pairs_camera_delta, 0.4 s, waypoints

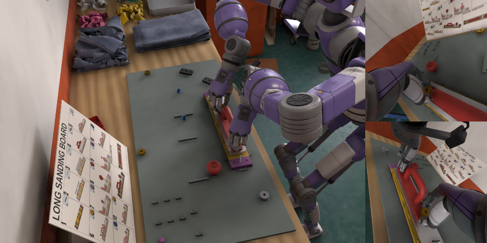R 145 -55 1260, 6 72 69, -66 55 -51, 21, tips 15 26 124, 24 62 126, 6 63 126, -10 40 66. L 179 69 1129, 7 71 70, 43 -65 63, 20, tips 15 -28 125, 24 -63 126, 7 -63 126, -10 -40 66. Base. Camera 915, -7 -71 -70

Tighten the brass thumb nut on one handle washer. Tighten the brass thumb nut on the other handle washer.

R: position x=+0 y=+0 z=+0 rotation rx=+2.7 ry=+26.0 rz=+25.3 grip=-18 thumb thumb_x=+1 thumb_y=+18 thumb_z=-4 index index_x=-2 index_y=-8 index_z=-3 middle middle_x=+0 middle_y=-8 middle_z=-4 ring ring_x=+0 ring_y=+0 ring_z=-3 | L: position x=+0 y=+0 z=+0 rotation rx=+2.4 ry=+26.0 rz=+25.2 grip=-17 thumb thumb_x=+1 thumb_y=-18 thumb_z=-6 index index_x=-1 index_y=+7 index_z=-3 middle middle_x=-1 middle_y=+8 middle_z=-4 ring ring_x=+0 ring_y=+0 ring_z=-4 | base forward=+0 left=+0 turn_left=+0.0
